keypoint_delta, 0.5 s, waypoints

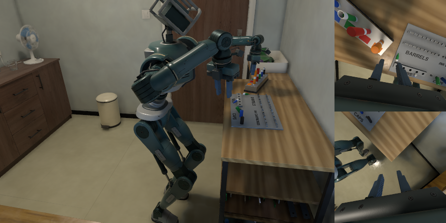R 200 374 870, 13 99 12, 70 -1 -71, 36. L 537 531 1561, -6 100 1, -12 0 -99, 34. Base. Camera 1486, -2 45 89, 100 5 0

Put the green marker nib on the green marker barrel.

R500501500 L487580461466496501460496502 B500500500
